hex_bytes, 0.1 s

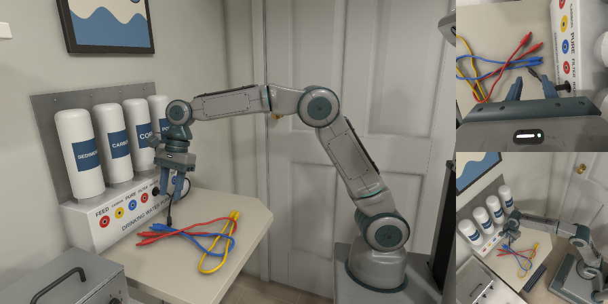R -182 327 704, -22 96 -19, -86 -10 51, 40. Base. Camera 424, -2 29 96, 100 6 0

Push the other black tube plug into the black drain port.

8158178517BF7D7731A2E800800800
